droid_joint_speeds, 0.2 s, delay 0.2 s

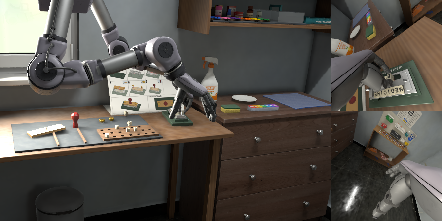R joints -19 28 129 16 -71 18, 385 -348 1072, 0 0 -100, 100 0 0, 96, tips 15 -12 123, 26 105 124, 5 106 125, -16 106 122, -40 102 103. L joints 19 10 52 -3 -50 21, 517 404 858, -22 -2 -97, -90 -38 21, 5, tips 14 -33 124, 22 -60 126, 5 -45 63, -12 -42 56, -28 -39 51. Torso joints 668. Base. Camera 127 -1410 1413, 16 94 -29, 99 -15 6

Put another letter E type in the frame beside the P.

[0.01, -0.01, 0.00, 0.00, 0.00, -0.01, 0.00, 0.000, 0.000, 0.000, 0.000, 0.000, 0.000, 0.000, 0.000, 0.000, 0.000, 0.000, 0.000, 0.000, 0.000, 0.000, -0.44, 0.02, 0.38, -0.16, 0.65, 0.31, 1.00, 0.000, 0.000, 0.000, 0.000, 0.000, 0.000, 0.000, 0.000, 0.000, 0.000, 0.000, 0.000, 0.000, 0.000, 0.000, 0.000, 0.000, 0.000, 0.00]
